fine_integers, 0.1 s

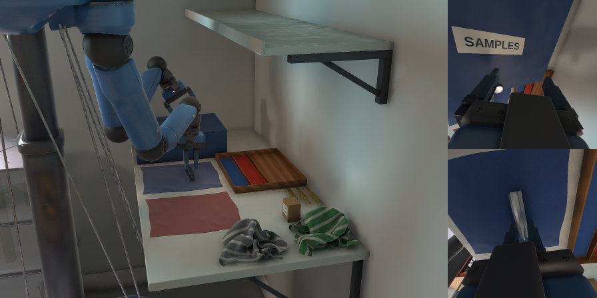R 362 190 48, -2 -1 -100, 100 -8 -2, 24. L 409 433 185, 50 -4 -87, 87 -6 50, 94. Base. Camera 9 -1374 709, 28 90 -35, 95 -30 -1
36224,19011,4802,-22980,-21306,284,2401,40866,43300,18476,19901,18520,4937,9400,0,0,0

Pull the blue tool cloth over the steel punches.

36599,18653,5837,-22988,-21303,307,2401,40870,43289,18481,19902,18522,4936,9400,-7,-5,1
